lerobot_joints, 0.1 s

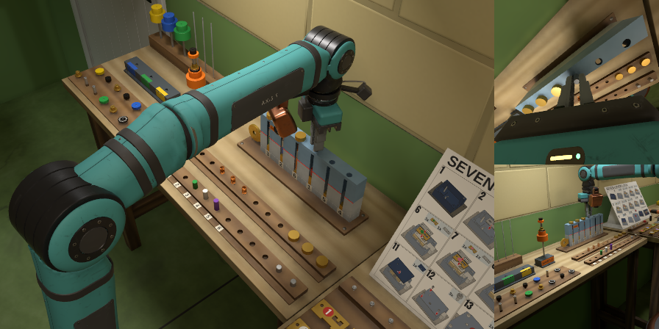R joints 8 3 92 0 85 -150, 684 -87 146, 0 0 -100, -62 -78 0, 11. Camera -64 -468 885, 57 44 -70, 60 -80 -1
{"j1.pos": 8.0, "j2.pos": 3.0, "j3.pos": 91.6, "j4.pos": 0.2, "j5.pos": 85.3, "j6.pos": -149.7, "grip.pos": 10}

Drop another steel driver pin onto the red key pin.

{"j1.pos": 8.0, "j2.pos": 3.0, "j3.pos": 92.4, "j4.pos": 0.2, "j5.pos": 84.5, "j6.pos": -149.6, "grip.pos": 6}
